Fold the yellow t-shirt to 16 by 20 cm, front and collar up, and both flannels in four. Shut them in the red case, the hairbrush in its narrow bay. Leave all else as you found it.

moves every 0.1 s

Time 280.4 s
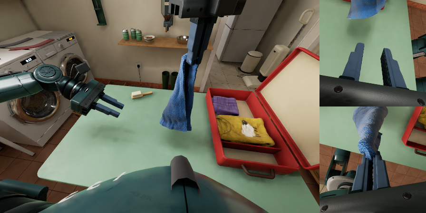C546 R518532313500600500595500531004e584491281 L466577322586550486484500401028e370542273 E509546

R499499500500519500500
R500500500500519500500
R500500500500518500500
R500500500500512500500
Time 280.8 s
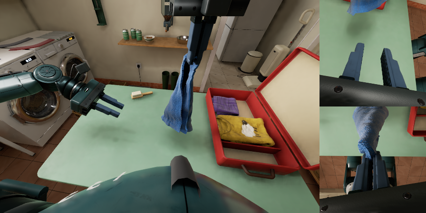C546 R518532313500600500600500505004e584488279 L466577322586550486484500401028e370542273 E509546

hold
hold
hold
R500500500500508500500
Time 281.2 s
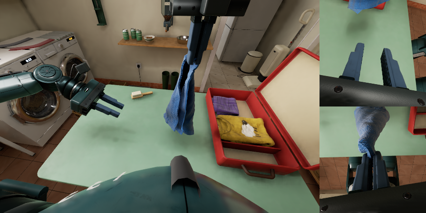C546 R518532313500600500600500503004e583488279 L466577322586550486484500401028e370542273 E509546

R500500500500516500500e498493495
R500500500500520500500
R500500500500520500500
R500500500499519500500
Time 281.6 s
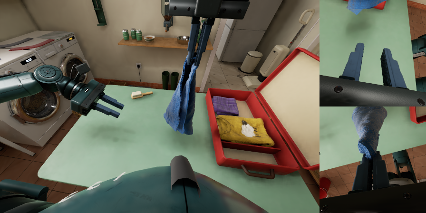C546 R518533313500600501598500478004e583486277 L466577322586550486484500401028e370542273 E509546

R500500500499518500500
R500500500500518500500
R500500500500517500500e497493493
R500499500500516500500
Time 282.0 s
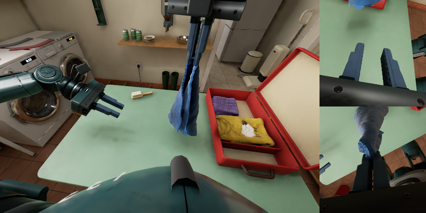C546 R518533313500600500587500451004e582484275 L466577322586550486484500401028e370542273 E509546

R500499500500516500500
R500500500500516500500
R501500500500515500500
R500500500500513500500
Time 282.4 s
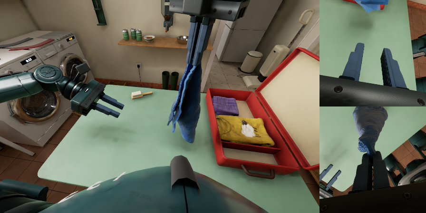C546 R518532313501600500574500433004e581482273 L466577322586550486484500401028e370542273 E509546

R500500500500513500500
R500500500500512500500
R500500500500511500500
R500500500500511500500e497496495
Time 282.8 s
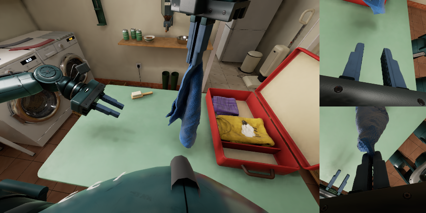C546 R518533313501600500562500421004e580481272 L466577322586550486484500401028e370542273 E509546

R500500500500511500500
R500499500500510500500
R500500500500509500500
R500500500500508501500
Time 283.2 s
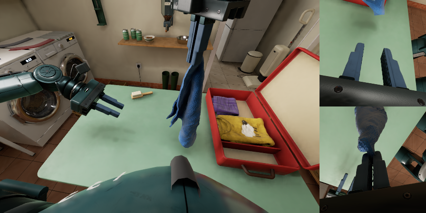C546 R518532313501600500551500414004e579479271 L466577322586550486484500401028e370542273 E509546

R500500500500507500500
R500500500500507500500
R500500500500508500500
R500500500500508500500e502502503
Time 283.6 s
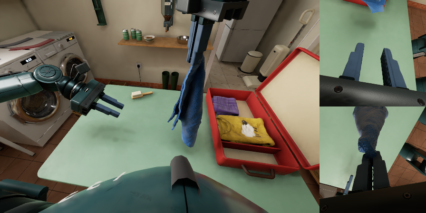C546 R518532313500600500540500408004e579479270 L466577322586550486484500401028e370542273 E509546

R500500500500506500500
R500500500500504500500
hold
hold
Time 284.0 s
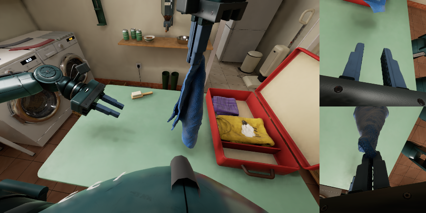C546 R518532313500600500536500407004e579480271 L466577322586550486484500401028e370542273 E509546

hold
hold
hold
hold
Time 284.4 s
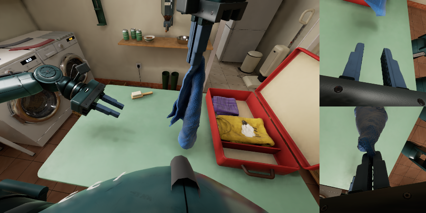C546 R518532313500600500536500407004e579480271 L466577322586550486484500401028e370542273 E509546

hold
hold
hold
hold
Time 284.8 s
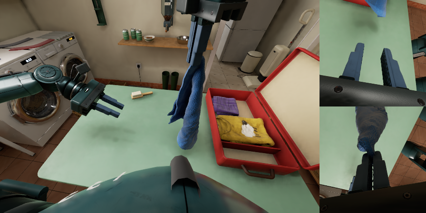C546 R518533313500600500536500407004e579480271 L466577322586550486484500401028e370542273 E509546

hold
hold
hold
hold
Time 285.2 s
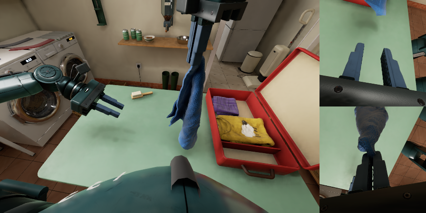C546 R518533313500600500536500407004e579480271 L466577322586550486484500401028e370542273 E509546

hold
hold
hold
hold
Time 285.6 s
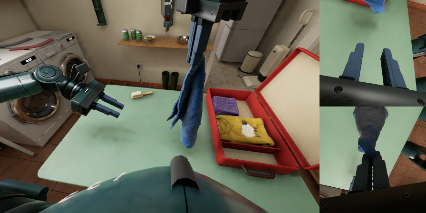C546 R518533313500600500536500407004e579480271 L466577322586550486484500401028e370542273 E509546

hold
hold
hold
hold
hold
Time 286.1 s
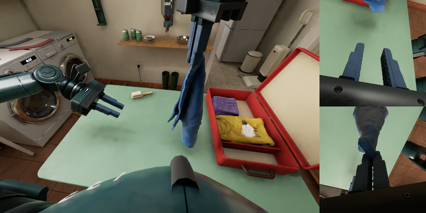C546 R518533313500600500536500407004e579480271 L466577322586550486484500401028e370542273 E509546

hold
hold
hold
hold
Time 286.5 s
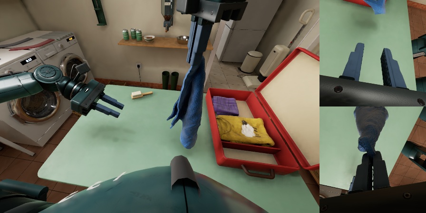C546 R518533313500600500536500407004e579480271 L466577322586550486484500401028e370542273 E509546

hold
hold
hold
hold
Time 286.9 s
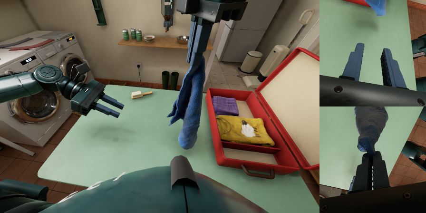C546 R518533313500600500536500407004e579480271 L466577322586550486484500401028e370542273 E509546

hold
hold
hold
R500500501500501500500 L503500501500499500500
R500500502500503500500 L506500502500498499500
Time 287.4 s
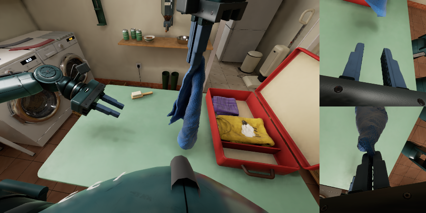C546 R518532313500600500536500407004e579480271 L466577322586550486484500401028e370542273 E509546

R501500503500504500500 L508500502500497499500
R501500504500504500500 L508500502500497499500
R501500505500504500500 L510499502500497499500
R501500505500505500500 L511499503500496499500
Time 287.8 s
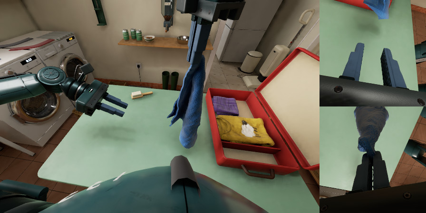C546 R518533315500600500531500405004e579480271 L470577323587548490489500401028e371542274 E509546

R501500505500505500500 L513499504500496499500
R501500505500506500500 L515499504500495498497
R501500506500507500500 L516499504500494498497
R501500507500508501500 L517499504500494498500
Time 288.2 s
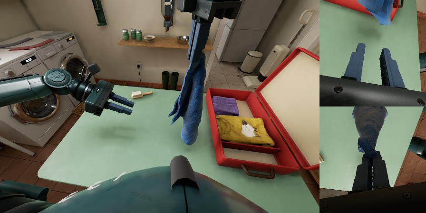C546 R519533317500600500522500403004e578480272 L476577324588546497496500400025e372542277 E509546

R501500508500508501500 L518499505500494498500
R501500508500508500500 L519499505501493497500
R501499508500508500500 L519499506501493497500e505497512
R501499508500508500500 L519499505500493498500
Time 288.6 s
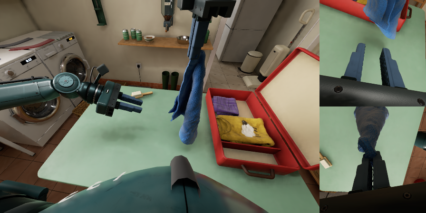C546 R519532321500600500511500401004e577480273 L484577327590543505506501400025e374542281 E509546

R502500508500508500500 L518499506500494498500
R501500507500508500500 L517499505500494498500
R500500506500508500500 L516499504500494498500
R501500506500507500500 L515499504500494498500
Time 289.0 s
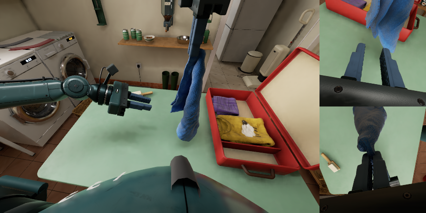C546 R519532324500600500500500400004e575480274 L492576329590541513515500401025e377541287 E509546

R501500506500506500500 L513499504500495498500
R501500505500505500500 L512499504500496499497
R501500504500504500500 L510500503500497499500
R501500503500504500500 L508500502501497499500
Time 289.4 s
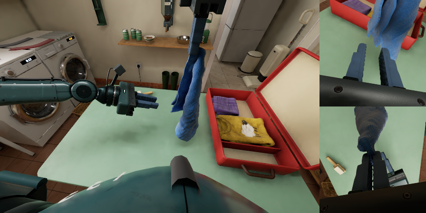C546 R520532326500600500493500400004e574480274 L496576330590539519520500402022e380537291 E509546

R500500503500504500500 L507500502500497499500
R500500503500503500500 L506499502500497499500
hold
hold
